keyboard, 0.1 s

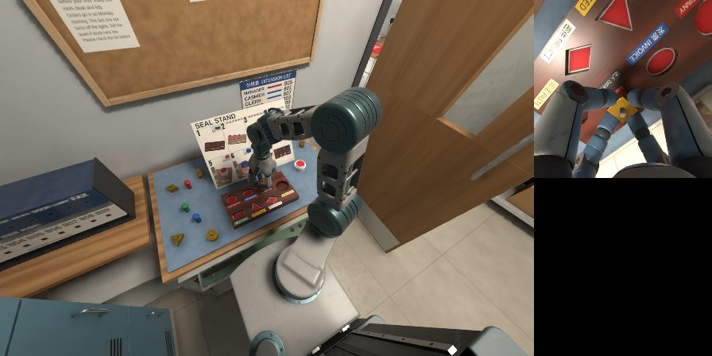R -19 619 463, 0 100 0, -46 0 89, 22, tips 0 -22 156, 21 0 157, 0 19 157, -20 0 157. Base. Head -26 52. Camera 693, 0 79 61, 100 0 0

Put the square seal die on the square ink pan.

> x15
